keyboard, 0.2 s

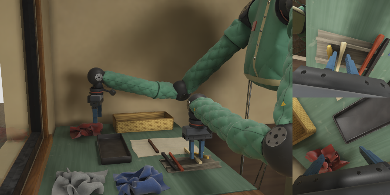R -243 355 1359, 0 100 0, -1 0 -100, 110. L 204 429 1059, 0 100 0, -97 0 -25, 28. Base. Camera 467, 0 18 98, 100 -1 0

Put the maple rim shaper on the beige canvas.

L> a1 f4 w3
